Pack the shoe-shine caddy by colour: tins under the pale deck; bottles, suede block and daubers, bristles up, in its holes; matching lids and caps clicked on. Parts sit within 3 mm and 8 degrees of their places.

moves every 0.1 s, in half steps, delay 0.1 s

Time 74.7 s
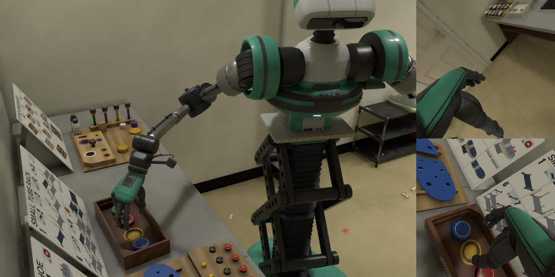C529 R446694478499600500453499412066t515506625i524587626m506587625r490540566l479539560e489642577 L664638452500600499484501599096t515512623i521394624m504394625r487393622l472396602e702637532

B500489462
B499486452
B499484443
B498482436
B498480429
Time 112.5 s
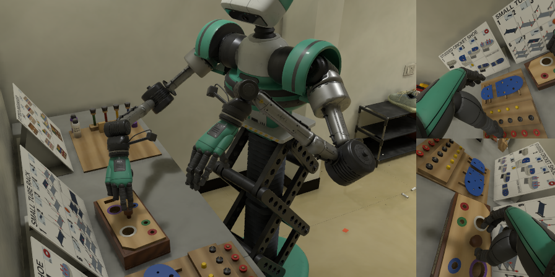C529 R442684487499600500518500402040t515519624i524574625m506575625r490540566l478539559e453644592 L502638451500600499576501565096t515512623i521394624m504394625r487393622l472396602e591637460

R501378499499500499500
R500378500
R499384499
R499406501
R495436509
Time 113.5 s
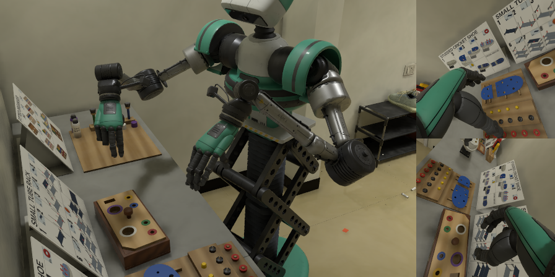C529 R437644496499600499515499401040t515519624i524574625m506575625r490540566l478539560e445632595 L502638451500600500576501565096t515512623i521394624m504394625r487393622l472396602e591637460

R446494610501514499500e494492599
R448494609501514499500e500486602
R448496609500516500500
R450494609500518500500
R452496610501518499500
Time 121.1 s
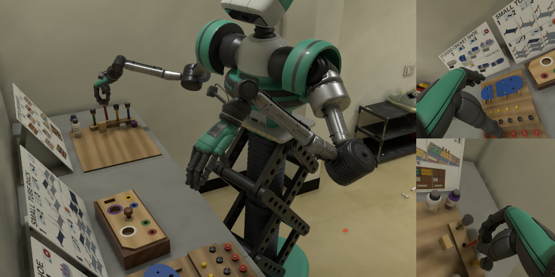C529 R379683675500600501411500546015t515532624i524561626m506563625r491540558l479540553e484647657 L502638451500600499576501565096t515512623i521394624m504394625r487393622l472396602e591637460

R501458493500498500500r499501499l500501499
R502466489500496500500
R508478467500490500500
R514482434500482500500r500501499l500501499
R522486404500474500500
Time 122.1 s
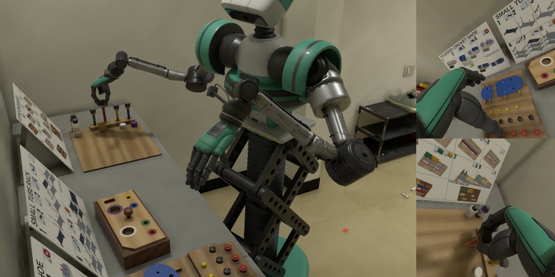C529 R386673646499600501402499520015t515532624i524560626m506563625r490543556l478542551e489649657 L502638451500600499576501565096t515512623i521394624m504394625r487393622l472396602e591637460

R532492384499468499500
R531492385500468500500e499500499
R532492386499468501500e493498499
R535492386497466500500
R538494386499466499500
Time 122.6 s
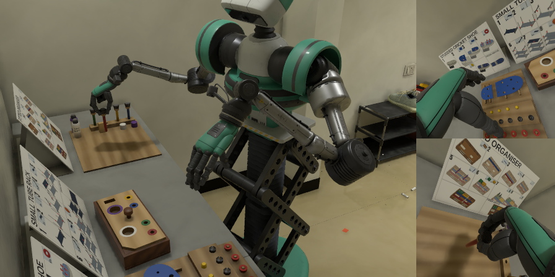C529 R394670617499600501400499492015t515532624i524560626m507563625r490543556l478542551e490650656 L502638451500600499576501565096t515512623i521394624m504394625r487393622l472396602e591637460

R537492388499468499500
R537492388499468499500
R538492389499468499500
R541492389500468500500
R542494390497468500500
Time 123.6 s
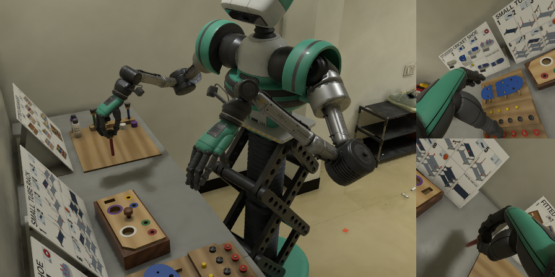C529 R415667561499600500421499439015t515532624i524560626m507563625r490543556l478542551e472649646 L502638451500600499576501565096t515512623i521394624m504394625r487393622l472396602e591637460

R547496391497468500500
R547496391497468500500
R550496391497468500500
R552496391499468499500
R552496391499468499500
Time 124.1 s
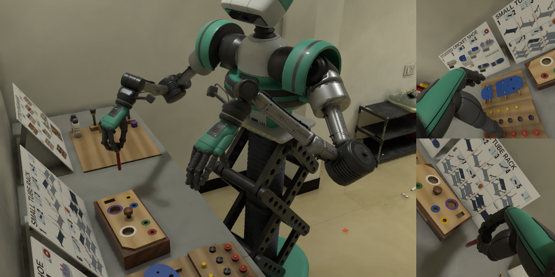C529 R427666534499600499440499420015t515532624i524560626m507563625r490543556l478542551e463651630 L502638451500600499576501565096t515512623i521394624m504394625r487393622l472396602e591637460

R552496391499468499500
R553498394497468500500
R555498394497468500500
R555498394497466500500
R555498394499466499500
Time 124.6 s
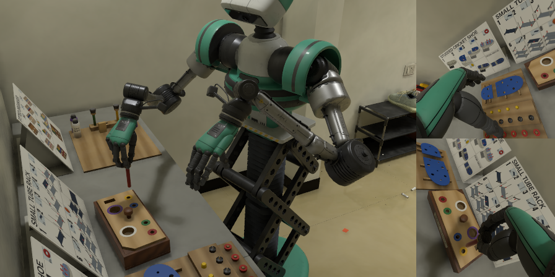C529 R441666508500600499465499406015t515532624i524560626m507563625r490543556l478542551e459653607 L502638451500600499576501565096t515512623i521394624m504394625r487393622l472396602e591637460

R557502395499468499500
R560504395499470499500
R561508396497468500500
R555510407497470500500e512476424
R546510423497476500500e501470442
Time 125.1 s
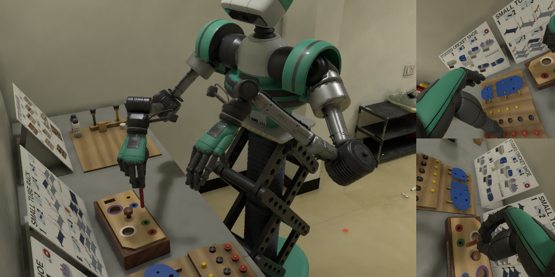C529 R455666482501600499492499400014t515532624i524560626m507563625r490543556l478542551e461650584 L502638451500600499576501565096t515512623i521394624m504394625r487393622l472396602e591637460

R531506447497484500500e498476463
R514504475
hold
hold
hold
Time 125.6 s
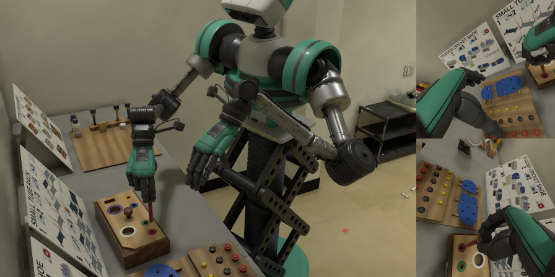C529 R462668470500600498505498400014t515532624i524560626m507563625r490543556l478542551e461645576 L502638451500600499576501565096t515512623i521394624m504394625r487393622l472396602e591637460

R498520493510500498500
R498540487522500496500
R500546479527500497500t503514496m499493497
R500538476524502500500
R500526482514502502500
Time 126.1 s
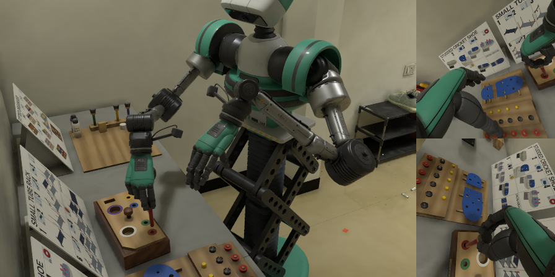C529 R462674469502599510505510401015t515532624i524560626m506563625r490543556l478542551e463643570 L502638451500600499576501565096t515512623i521394624m504394625r487393622l472396602e591637460

R501518493507500501500
R500510497
R498504496497500500500
R500502503489500501500
R501502514480500501500
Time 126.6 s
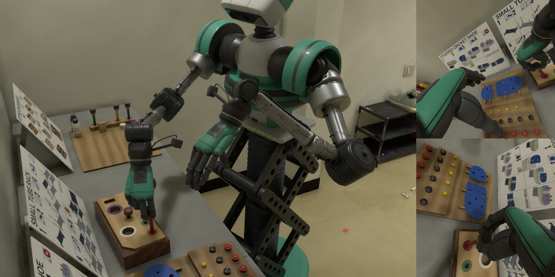C529 R462678466502599517505516401014t516532624i524560626m506562624r490543556l478542551e465640564 L502638451500600499576501565096t515512623i521394624m504394625r488393622l472396602e591637460

R500504524476500500500
R499504526477500498500t501515496m500495498
R498508520483500498500
R499508513490500499500
R500506506
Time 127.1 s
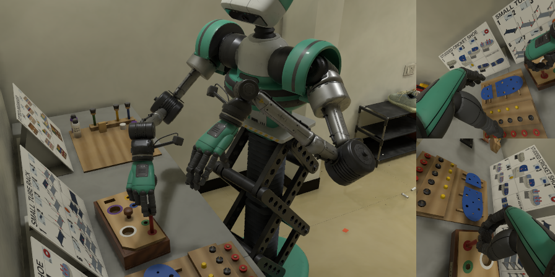C529 R462679470502600500505499400014t516532625i524560626m506563625r490543556l478542551e463648576 L502638451500600499576501565096t515512623i521394624m504394625r488393622l472396602e591637460

hold
hold
hold
R501510501
R501518501t500511497i498493498m500496499
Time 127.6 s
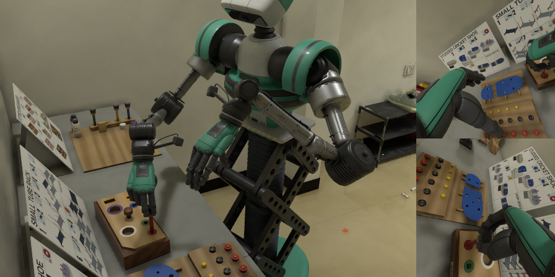C529 R462680470503600498505498400014t516532625i524560626m506563625r490543556l478542551e464649578 L502638451500600499576501565096t515512623i521394624m504394625r487393622l472396602e591637460

R501516501t500504499i499498499m500498499
Rt500499500i500501500m500501500
Ri500501500m500501500
Rt500498500i500502500m500502500
R500502500t500498500i500502500m500503500
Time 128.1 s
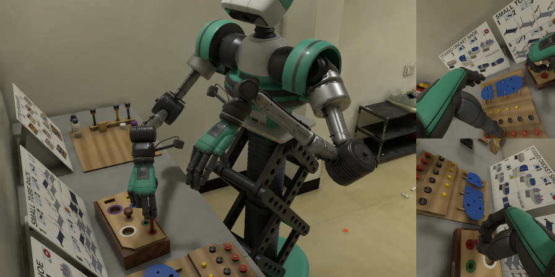C529 R462683471503600498505498400018t516530625i524562626m506564625r490543556l478542551e464650578 L502638451500600499576501565096t515512623i521394624m504394625r487393622l472396602e591637460

Rt500494500i500507500m500506500r500499502l500499501
Rt500491499i500510499m500510500r500497503
Rt500493500i500508500m500507501r500498506l501498505
Rm500503501r500499504l500499504
R500494500t500499500m501499500r500500503l501498504
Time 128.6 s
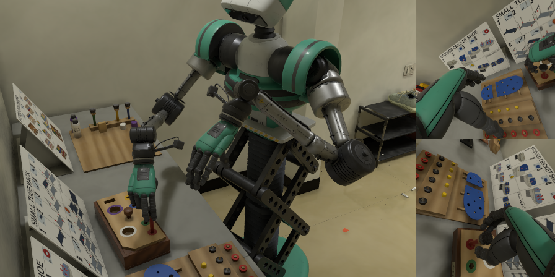C529 R462683471503600498505498400036t515522624i524572625m506574625r490540560l478540554e464650578 L502638451500600499576501565096t515512623i521394624m504394625r487393622l472396602e591637460

R500472500r500501504l501498503
R499448501l501499503
R496446504
R492462512500502500500t500498500i499502500m500502500r500500502
R478476534500510500500l500500501
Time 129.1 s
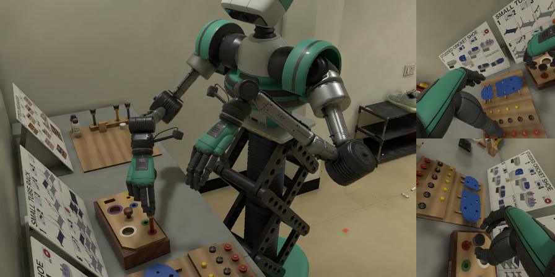C529 R462675471502600498505498400036t515521624i524573626m507572625r490541565l479538558e463648578 L502638451500600499576501565096t515512623i521394624m504394625r487393622l472396602e591637460

R462484557500516500500r500499501
R446492581500520500500
R437496594500524500500l500501501
R433498601500526500500
R435500603503526500500
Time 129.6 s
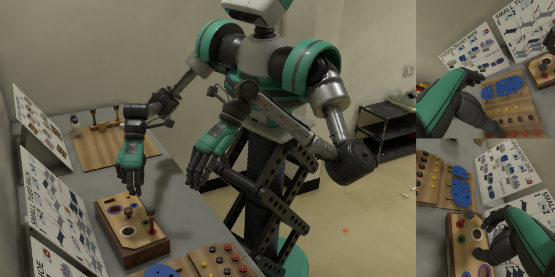C529 R450672488502600497488497401040t515519624i523574626m507574625r490540566l479539560e459650591 L502638451500600500576501565096t515512623i521394624m504394625r487393622l472396602e591637460

R435502603503526500500
R437502602503526500500
R439502604500526500500
R439500604500526500500
R438500605501528501500
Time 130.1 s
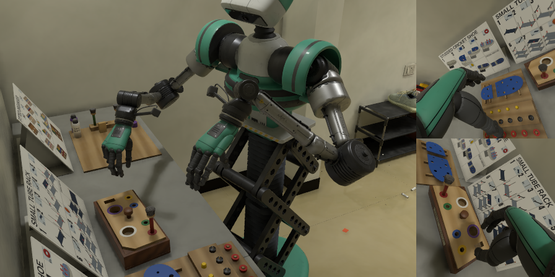C529 R435672511501600497468497405040t515519624i523574626m507574625r490540566l479539560e457650615 L502638451500600500576501565096t515512623i521394624m504394625r487393622l472396602e591637460

R439502607503528500500
R442502606503526500500
R442502606503526500500
R445502606501526501500
R445504606500526500500
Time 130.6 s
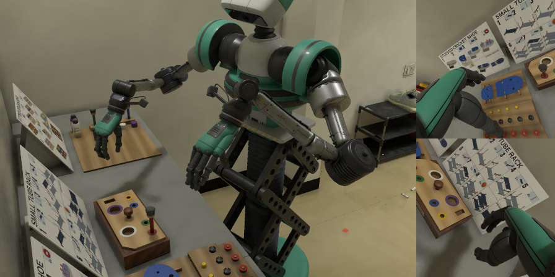C529 R418673540500600498445498416040t515519624i523574626m507574625r490540566l479539560e460643638 L502638451500600500576501565096t515512623i521394624m504394625r487393622l472396602e591637460

R446502608500526500500
R446502608503526500500
R449504607503526500500
R450504609503528500500
R452506610501528501500
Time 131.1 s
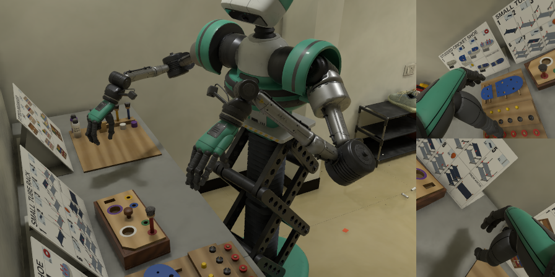C529 R405674567500600498428498431040t515519624i523574626m507574625r490540566l479539560e466633655 L502638451500600500576501565096t515512623i521394624m504394625r487393622l472396602e591637460

R452506610501526501500
R453508611501526499500
R452506613501528499500
R455508613501528499500
R455508613503528500500
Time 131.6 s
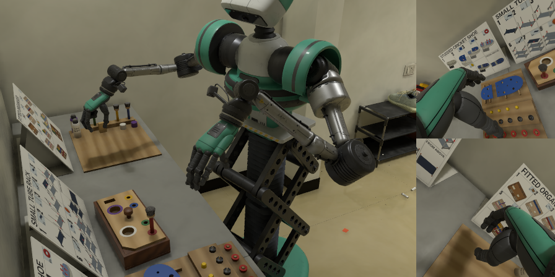C529 R393675595500600498413499450040t515519624i523574626m507574625r490540566l479539560e477635662 L502638451500600500576501565096t515512623i521394624m504394625r487393622l472396602e591637460

R458510613503526500500
R459508614503526500500
R461508615500526500500e510498507
R459508614500528500500
R461508613501528501500
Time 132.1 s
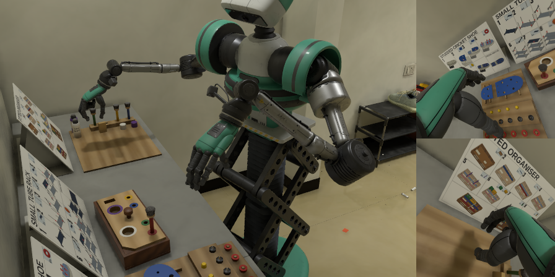C529 R382677623500600498404499471040t515519624i523574626m507574625r490540566l479539560e482637663 L502638451500600499576501565096t515512623i521394624m504394625r487393622l472396602e591637460

R462508614503528500500
R464508615503526500500
R464508615503526500500
R466508615501526501500
R469510612501526501500
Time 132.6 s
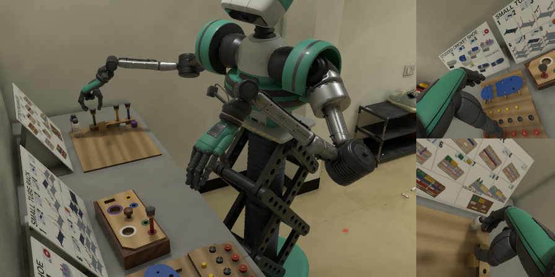C529 R372680652500600499400500494040t515519624i523574626m507574625r490540566l479539560e480636663 L502638451500600499576501565096t515512623i521394624m504394625r487393622l472396602e591637460

R475512591501522501500
R482510565501516501500
R492508533
Re497492503
hold
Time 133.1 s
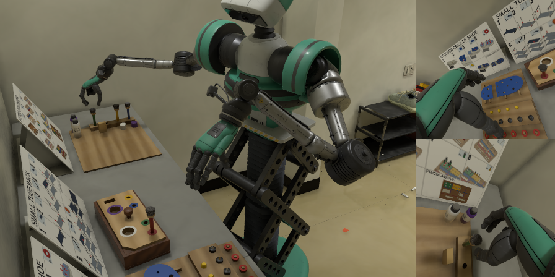C529 R368682669500600499400500507040t515519624i523574626m507574625r490540566l479539560e475633662 L502638451500600499576501565096t515512623i521394624m504394625r487393622l472396602e591637460

hold
hold
R497502497501502499500
R494506497
R496528499
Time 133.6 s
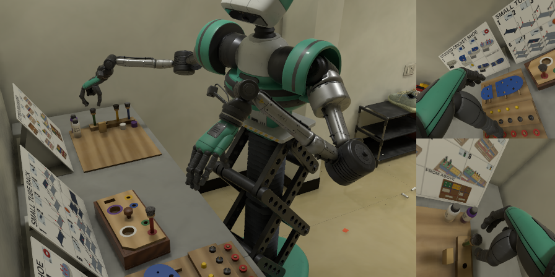C529 R367683669500600500400500508040t515519624i523574626m507574625r490540566l479539560e475632662 L502638451500600499576501565096t515512623i521394624m504394625r487393622l472396602e591637460

R499550499
R501548501
R500528500
hold
hold
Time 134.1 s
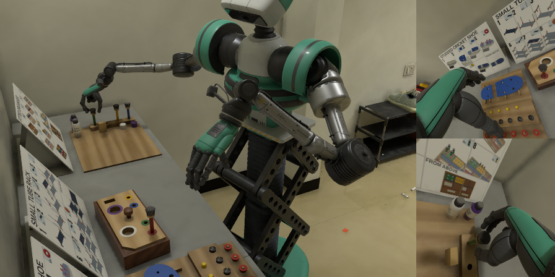C529 R367691669500600500400500508040t515519624i523574626m507574625r490540566l479539560e474634660 L502638451500600499576501565096t515512623i521394624m504394625r488393622l472396602e591637460

hold
R500500500t500505500i500494500m500495500
hold
Rt500505500i500494500
Rt500504500i500493500m500495500
Rt500504500i500494500m500495500
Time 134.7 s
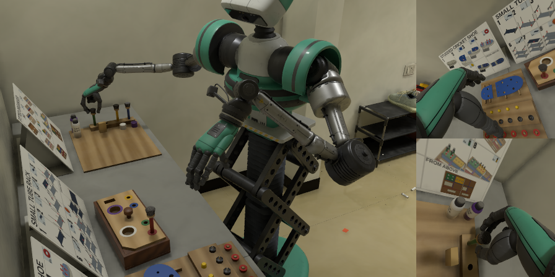C529 R367691669500600500400500508030t515524624i523569626m507570625r490540566l479539560e474634660 L502638451500600499576501565096t515512623i521394624m504394625r487393622l472396602e591637460

Rt500504500i500493499m500495500
Rt500504500i500493499m500495500
Rt500505500i500494500m500495500
Rt499502500m500495500
Rt500504499i500500499m500499499
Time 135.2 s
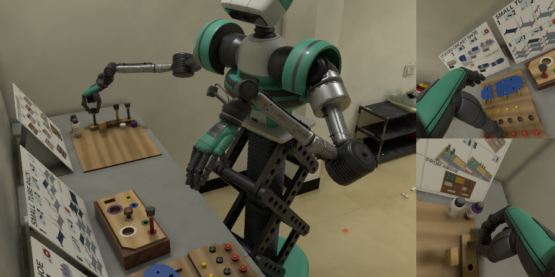C529 R367691669500600500400500508018t516528625i524559625m507563625r490540566l479539560e474634660 L502638451500600499576501565096t515512623i521394624m504394625r487393622l472396602e591637460

Rt500510497i499498498m499497498r500500498l500500498
Rt501516495i499495498m499495497r500500497l501500497
R500482500t501515495i499494498m499493497
R500448500t501514496i499493498m500492497r500500497l501501497
R500438500m500491497r500500497
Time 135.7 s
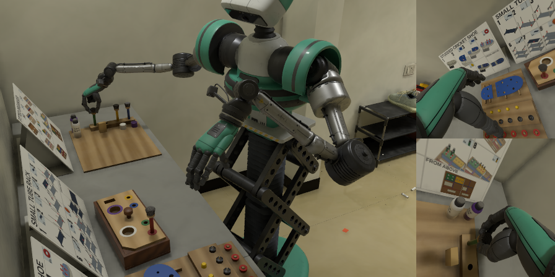C529 R367691669500600500400500508015t516531624i523559625m506563625r490540563l479539557e474634660 L502638451500600499576501565096t515512623i521394624m504394625r487393622l472396602e591637460

R501462499i499493498l500500498
Rr500500497l500500498
hold
Rt501514496r500501497l500501498
R501498496
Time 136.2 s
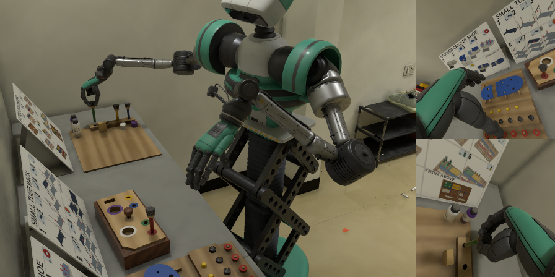C529 R367683669500600500400500508014t515531624i524558625m506563625r490540559l479540554e475632662 L502638451500600499576501565096t515512623i521394624m504394625r487393622l472396602e591637460

R501494474500496500500l500501498
R503490446500492500500r499501498l500501498
R505486413500488500500
R507484393500484500500
R510484385500482500500r500502499e499498501
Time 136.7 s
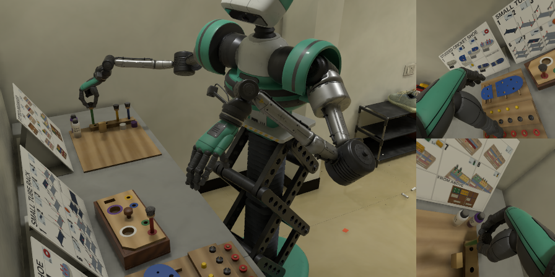C529 R367681659500600500400500504014t515531624i524558625m506563625r490541556l478542551e476633662 L502638451500600499576501565096t515512623i521394624m504394625r487393622l472396602e591637460

R512486382500482500500
R515486382500482500500
R517486383500480500500
R518486384499480499500
R521486384499482499500
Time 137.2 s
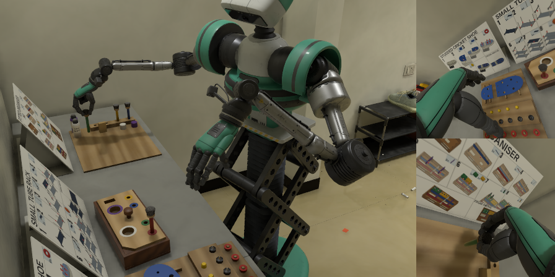C529 R371677630499600501401500488014t515531624i524558625m506563625r490543556l478542551e474633661 L502638451500600499576501565096t515512623i521394624m504394625r487393622l472396602e591637460

R524486387500482500500
R527486387500480500500e474484490
R529488387500480500500e470480489
R532488386500482500500
R535488389500482500500
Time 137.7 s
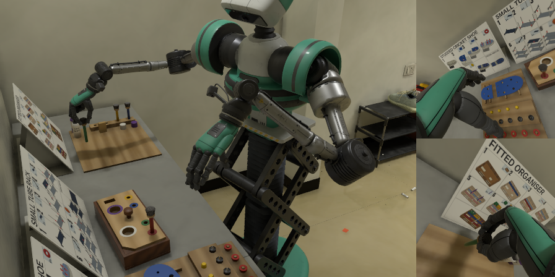C529 R377674601499600502404500472014t515531624i524558625m506563625r490543556l478542551e468630659 L502638451500600499576501565096t515512623i521394624m504394625r487393622l472396602e591637460

R537488390499480499500
R541488392499480499500
R544490391499482499500
R545490393500482500500
R548490393500480500500
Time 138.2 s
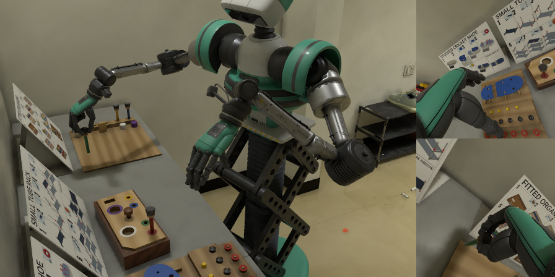C529 R387671573500600502410501457014t515531624i524558625m506563625r490543556l478542551e460629652 L502638451500600499576501565096t515512623i521394624m504394625r487393622l472396602e591637460

R551490393500480500500
R554492395500480500500
R557492398500480500500
R560492398499480499500
R561492399499482499500
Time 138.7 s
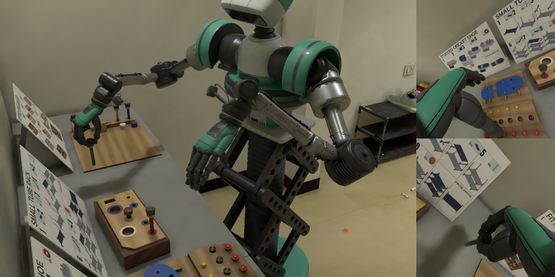C529 R400669547499600503419501442014t515531624i524558625m506563625r490543556l478542551e455638636 L502638451500600499576501565096t515512623i521394624m504394625r487393622l472396602e591637460

R563492400499482501500
R566492403499482501500
R569492403500480500500
R572494406500480500500
R573494407500480500500
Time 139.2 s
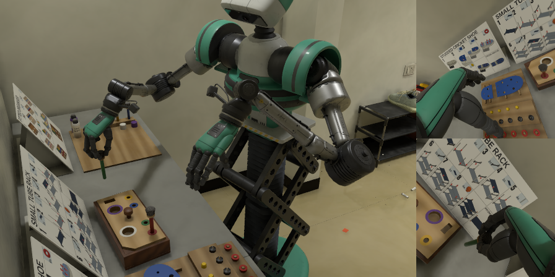C529 R417667522498600502429500429014t515531624i524558625m506563625r490543556l478542551e453645618 L502638451500600499576501565096t515512623i521394624m504394625r487393622l472396602e591637460

R575494408500482500500
R576494410500482500500
R579496412500482500500
R582498415500482500500
R583502416500482500500
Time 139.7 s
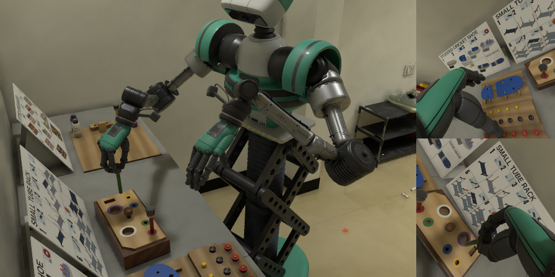C529 R435665500498600502442501419014t515531624i524558625m506563625r490543556l478542551e455648598 L502638451500600499576501565096t515512623i521394624m504394625r487393622l472396602e591637460

R581506419500482500500e518498433
R572510433499486501500e517496445
R555512448497488500500
R531508471
R512504489
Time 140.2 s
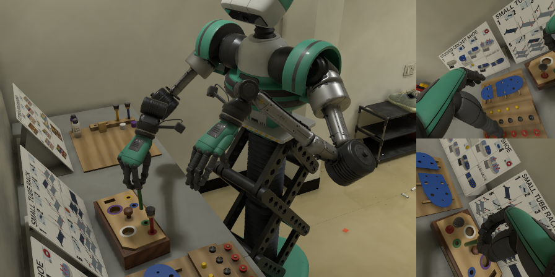C529 R454667481497600502453500412014t515531624i524558625m506563625r490543556l478542551e459647583 L502638451500600499576501565096t515512623i521394624m504394625r487393622l472396602e591637460

R501500501500500500500
hold
R499498501
R497510497506500497500
R494530495515500492500
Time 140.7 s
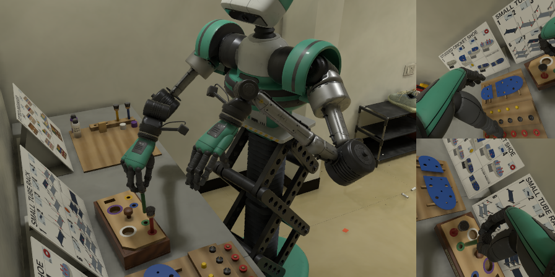C529 R456668480497600502455500411014t515531624i524558625m506563625r490543556l478542551e460648582 L502638451500600499576501565096t515512623i521394624m504394625r487393622l472396602e591637460

R492544488523500489500
R489544479525500487500
R490534481518502492500
R495524490510500495500
R498514496501500499500
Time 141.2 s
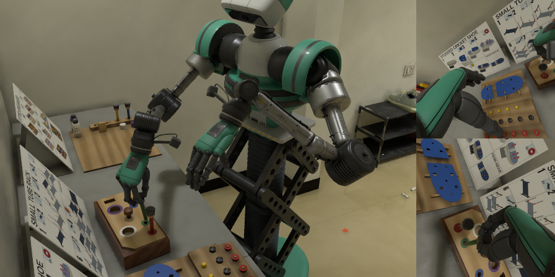C529 R454676477505598519455519413014t515531624i524558625m506563625r490543556l478542551e462644573 L502638451500600499576501565096t515512623i521394624m504394625r487393622l472396602e591637460

R496506496
R499504499494500503500t500513496i498493497m500491496
R503504508488500508500
R509504517481500512500
R510502522479500511500
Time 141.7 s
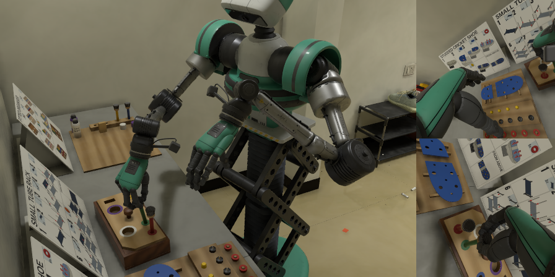C529 R454679477504599516455516412014t515531624i523557625m506562625r490543556l478542551e462646574 L502638451500600499576501565096t515512623i521394624m504394625r487393622l472396602e591637460

R511504521482500508500
R508506515486500506500
R506508508
hold
hold
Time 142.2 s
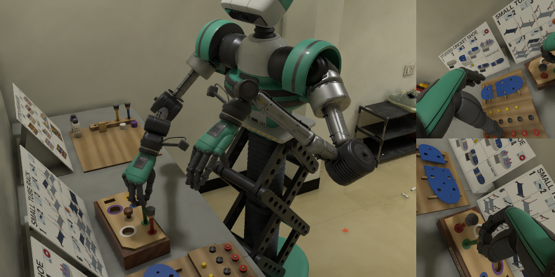C529 R456680481497600502454501411014t515531624i523557624m506562625r490543556l478542551e462651584 L502638451500600499576501565096t515512623i521394624m504394625r487393622l472396602e591637460

hold
hold
R500508500
R500518500t501511498i499496499m500494498
R501516501t500504499i500499499m500498499
R501506501t500499500i500501500m500501500
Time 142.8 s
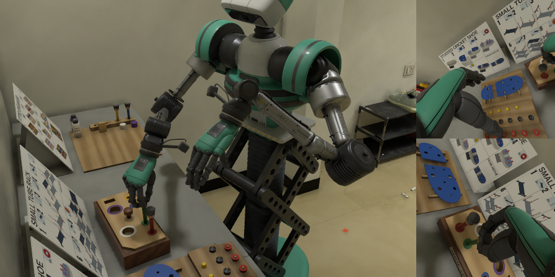C529 R455682480497600502454501411014t515530624i523557624m506562625r490543556l478542551e463652585 L502638451500600499576501565096t515512623i521394624m504394625r487393622l472396602e591637460

Ri500502500
Rt500498500i500503500m500502500
Rt500498500i500503500m500502500
Rt500494500i500508501m500506500r500499501l500499501
Rt500492500i500511501m500508500r500499502l500500503
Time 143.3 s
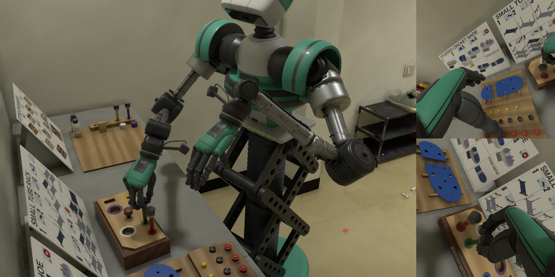C529 R456683481497600503454501411019t515528624i523559624m507565625r490543556l478542551e463652585 L502638451500600499576501565096t515512623i521394624m504394625r487393622l472396602e591637460

Rt500495500i501510501r500498506l500499503
Rr500499504l501498506
Ri501503500r500497504
Rr500498503l500500503
R500494500i500501500r500499503l500500502
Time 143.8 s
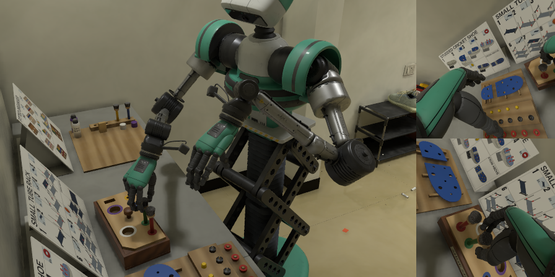C529 R456683481497600503454501411035t515522624i524571625m507572625r490541561l478540556e463652585 L502638451500600499576501565096t515512623i521394624m504394625r487393622l472396602e591637460

R500472500r500500502
R500448500r500500502
R497444503500502500500r500500502l501500501
R492458512500504500500t500497500i500503500m500503500
R478476534500512500500t500494500i500506500m500506500r500501501
